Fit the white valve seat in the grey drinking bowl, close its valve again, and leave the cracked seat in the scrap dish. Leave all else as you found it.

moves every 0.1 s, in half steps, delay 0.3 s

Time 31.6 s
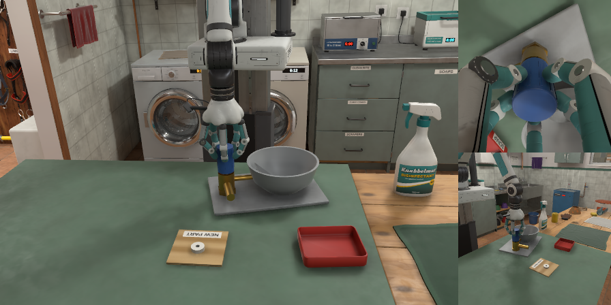C525 R495611490500600500596500528038t500473646i525492646m515523646r484521646l474492646e495464549

R497490503499424499500
R497492503499466499500
R499498501
hold
hold
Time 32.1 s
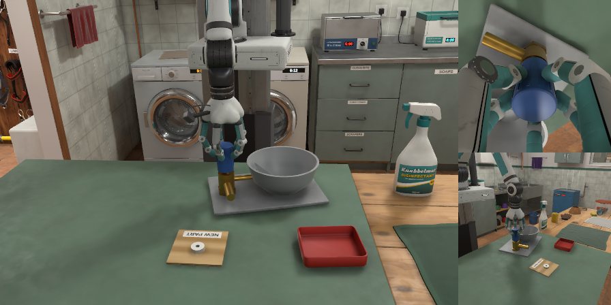C525 R495610491500600500529500596037t500473646i525492646m516522646r484521646l474491646e495464549

hold
R497472503
R499444501
R500422503
R500416503
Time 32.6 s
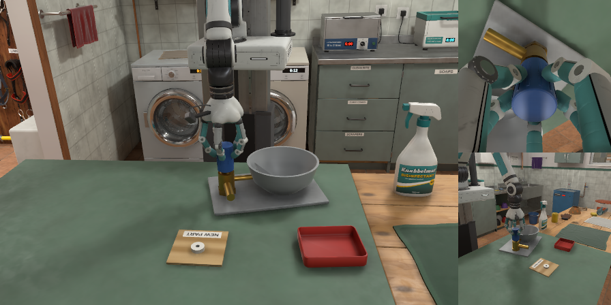C525 R495610490500600500526500597037t500473646i525492646m516522646r484521646l474491646e495464549

R501428493500498500500
R507450479
R516482456500496500500
R526514438500494500500
R530540425500494500500
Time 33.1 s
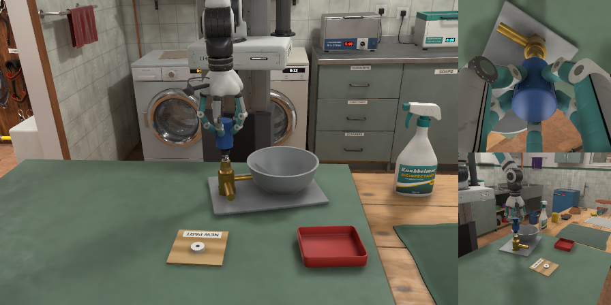C525 R495592490500600499525500597037t500473646i525491646m516522646r484521646l474491646e496456561

R530556422500494500500
R530564422500494500500
R530568425499494499500
R529570427497494500500
R529570429497496500500
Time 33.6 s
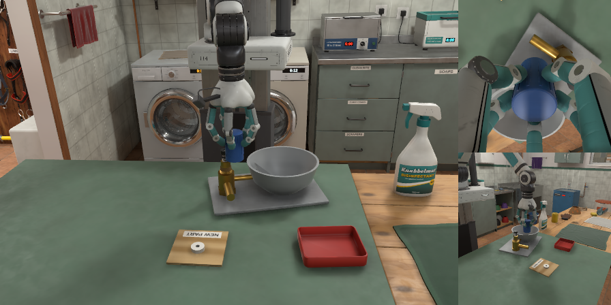C525 R502597472500600500520500598037t500473646i525491646m516522646r484521646l474491646e499466547

R524568436499496499500
R520566449
R513556470497498500500
R504544487i483507491r510485491
R499522499
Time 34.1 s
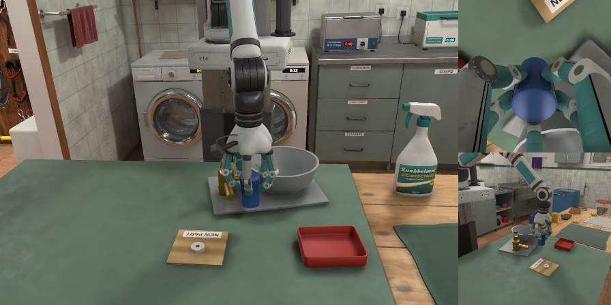C525 R510617452500600501515499599037t500473646i525491646m516522646r484521646l474491646e503488530

hold
hold
hold
R499508501
R499518501
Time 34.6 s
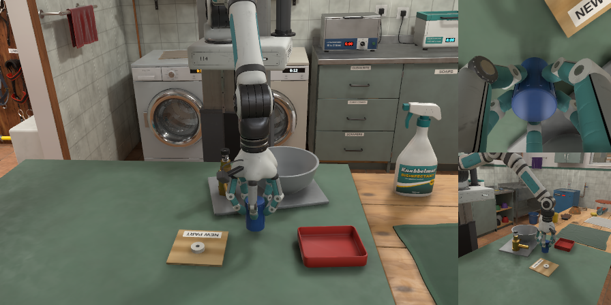C525 R511627447500600500514500599037t500473646i526492646m516522646r484521646l474491646e504498525

R500520503
R500514503
R499506501l517502491
hold
hold
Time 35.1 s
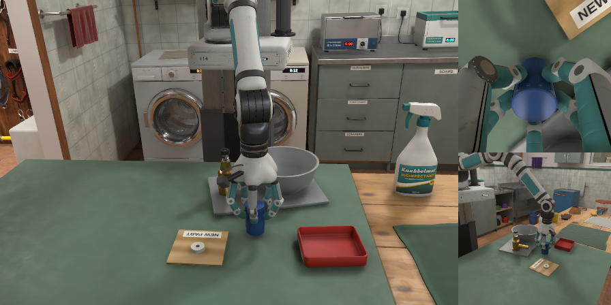C525 R512630447500600500515500599037t500473646i526492646m516522646r484521646l474491646e504500524

hold
Rt500507497i491504496m497492496r505493496l509501496
Rt500501500i499500500m500499500r501500500l500500501
Rt500499500i501500500m500501500r500501500l499500500
Rm500501500
Rt500499500i501500500m501500500r499500500
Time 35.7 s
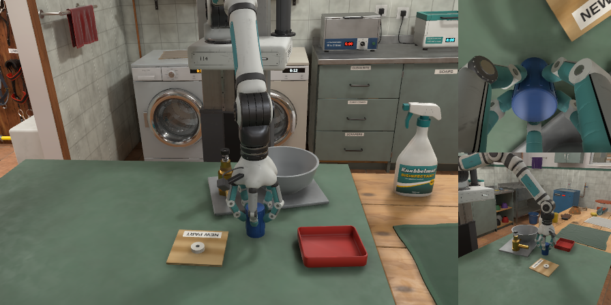C525 R512631447500600500515500599037t500472646i526492646m516522646r484521646l474491645e504501524

Rm501501500r499501500l499499500
Rt500495500i505499500m503504500r497504500l496498500
Rt500494500i506498500m503504500r497505500l494498500
Rt500496500i504499500l496499500
Rt500499500
R499486504m501501500
R499464504l500500501
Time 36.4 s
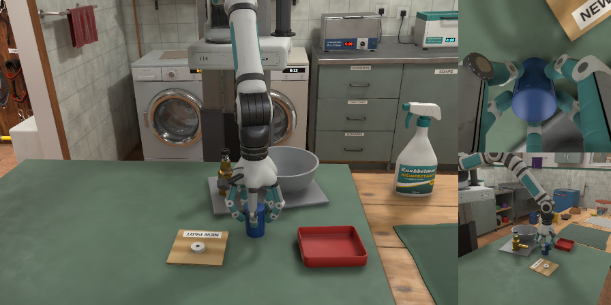C525 R512631447500600500515500599048t500467647i531490647m519526646r481525646l469489646e504501524

R499448504
R497444506
R491444520
R481444541500502500500
R474448562500504500500
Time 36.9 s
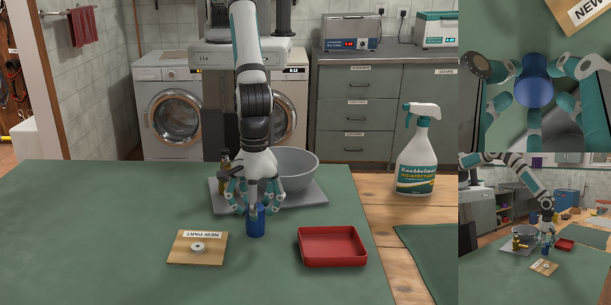C525 R512626447500600500515500599052t500465647i533490647m520528646r480527647l467489646e504496526

R468452576500506500500
R467456583501506499500
R466458585501506499500
R466462585501506501500
R466462585501506501500
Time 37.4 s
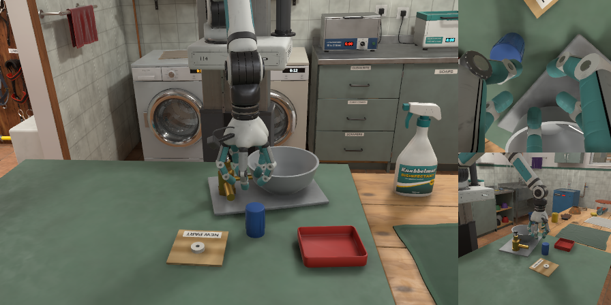C525 R508612457500600499517501599053t500465647i533490647m520528646r480527647l467489647e501479535

R467468578501506499500
R471476568501506499500
R477492554501504501500
R486508537501502501500
R493512518
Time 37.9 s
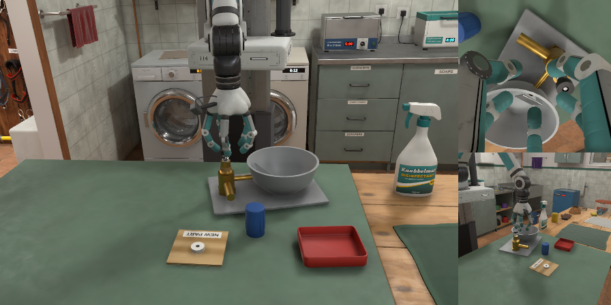C525 R498601482500600499523501597053t500465647i533490647m520528646r480527647l467489647e497462551

R496506507
hold
hold
hold
R499512504t500504500i496501500m498498500r502497500l504502500
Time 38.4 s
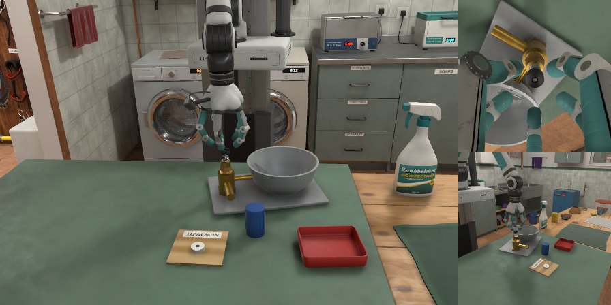C525 R495602490500600500525500597053t500465647i533490647m520528646r480527647l467489647e496460554

R499524504t500505500i495502500m498496500r503496500l505502500
R499528501t500505500i495502500m498496500r503496500l505502500
R499524501t500505500i495502500m498496500r503496500l505502500
Rt500504500i496501500m497497500
R499502504t500502499i496501499m498498499r502498499l504501499
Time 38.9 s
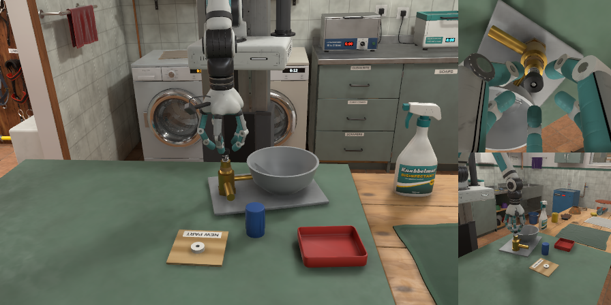C525 R495605490500600500525500597046t500469647i529491647m519526646r482525647l471491647e496461553

Rt500506498i491503496m495493497r506493497l509503496
Rt500501500i499500500m499499500r501499500l501500500
R499498501i500500501m501501501l500500501
Rt500501502i499500502m500500502r500499502l501500502
Rt500506501i494502501m497496501r503496501l506502501
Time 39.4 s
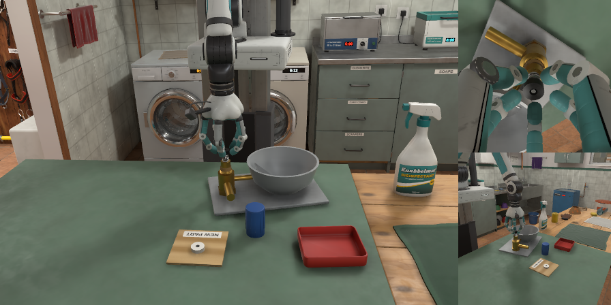C525 R495608491500600500525500597032t500476645i521493645m514520645r487519645l479493645e495463551

Rt500509500i495501500m494492500r505492500l505502500
Ri494502500m497496500r504495500l506502500
Rt500503499i495501499m497495499r503496499l505501499
Rt500503498i497501498m499498499r502497498l504501498
Rt500506496i492502495m496494496r505493495l507502495
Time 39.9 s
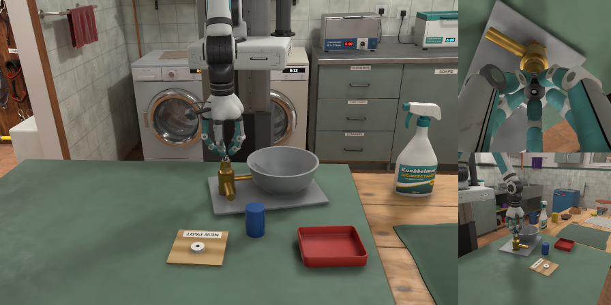C525 R495608490500600500525500597022t500481647i518494647m512516647r489515647l482494647e496463550

Rt500508496i490503494m495493495r506491494l509503494
Rt500507497i491503495m495494496l509503495
R497494503l508503496
R497474503500502500500
R494456506i491502496m496495497
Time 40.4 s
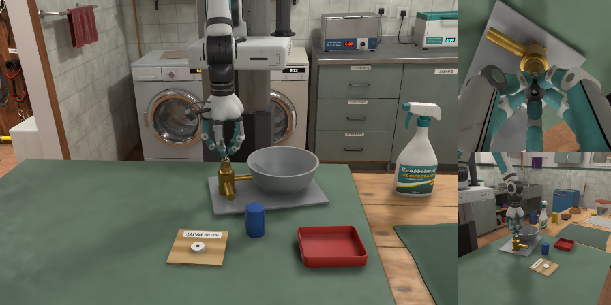C525 R495608490500600500525500597019t500482646i517495646m511514646r490514647l483495646e496463550

R483456514500504500500
R464470527500508500500
R442494541500516500500
R426516551500520500500
R426534553500520500500
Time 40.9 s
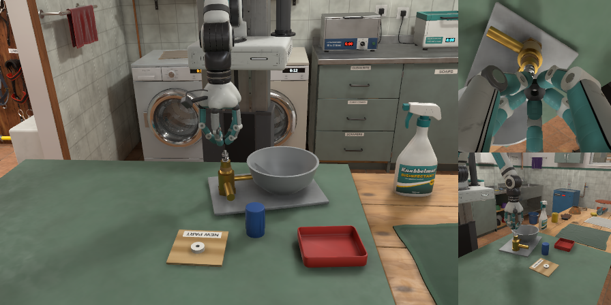C525 R492600492500600500528500596019t500482647i517495647m510514646r490514647l483495646e495459556

R432546551500520500500
R442562544500518500500i491502495
R453576535499514501500
R464588527499510501500t500508496i489502494m495494496r506491495l509503495
R474594520500508500500t500509496i488502494m495493496r507490494l511504495
